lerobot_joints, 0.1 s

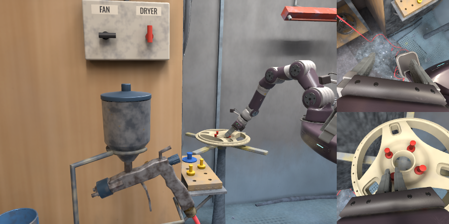R joints 59 38 52 61 98 25 49, 407 -567 14, 61 -20 -77, -32 -95 0, 13. L joints 55 -18 1 145 33 51 78, 245 316 272, 39 -20 -90, -44 -90 0, 94. Torso joints 701. Base. Camera 632 1087 473, 10 -98 -19, -100 -10 0
{"right_j1.pos": 59.2, "right_j2.pos": 38.2, "right_j3.pos": 52.4, "right_j4.pos": 61.5, "right_j5.pos": 97.5, "right_j6.pos": 25.5, "right_j7.pos": 49.1, "right_grip.pos": 14, "left_j1.pos": 55.0, "left_j2.pos": -17.7, "left_j3.pos": 1.0, "left_j4.pos": 145.0, "left_j5.pos": 32.5, "left_j6.pos": 51.5, "left_j7.pos": 77.8, "left_grip.pos": 100, "t1.pos": 700.7, "forward.pos": 0.0, "left.pos": 0.0, "turn_left.pos": 0.0}

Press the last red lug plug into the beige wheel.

{"right_j1.pos": 59.1, "right_j2.pos": 38.2, "right_j3.pos": 52.5, "right_j4.pos": 61.3, "right_j5.pos": 97.7, "right_j6.pos": 25.4, "right_j7.pos": 48.9, "right_grip.pos": 30, "left_j1.pos": 55.0, "left_j2.pos": -17.7, "left_j3.pos": 1.0, "left_j4.pos": 145.1, "left_j5.pos": 32.6, "left_j6.pos": 51.4, "left_j7.pos": 77.7, "left_grip.pos": 100, "t1.pos": 700.9, "forward.pos": 0.1, "left.pos": 0.2, "turn_left.pos": 0.0}
